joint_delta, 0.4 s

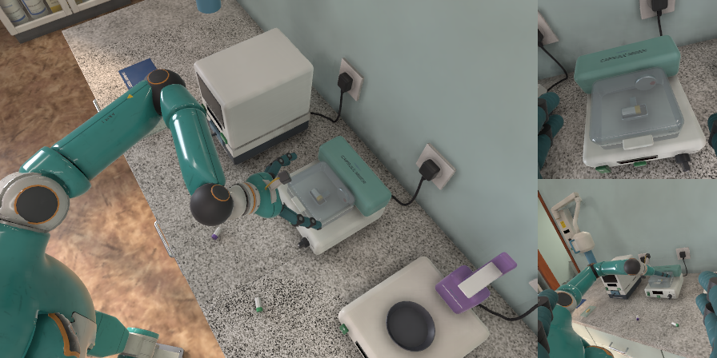R joints 48 65 26 139 -59 56 -66, 275 -114 456, 22 97 -7, 93 -23 -28, 126, tips 0 -75 146, 12 74 147, -12 74 147. L joints 53 84 -34 129 -143 104 -12, 483 440 185, 56 59 -58, 58 -78 -24, 126, tips 0 83 141, 12 -71 147, -12 -69 147. Torso joints 466. Camera 526 43 911, -14 48 -87, 97 24 -2

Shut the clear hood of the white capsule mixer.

R498499499500499500499500 L572524476522559532512500t500492505i500496500m500496500
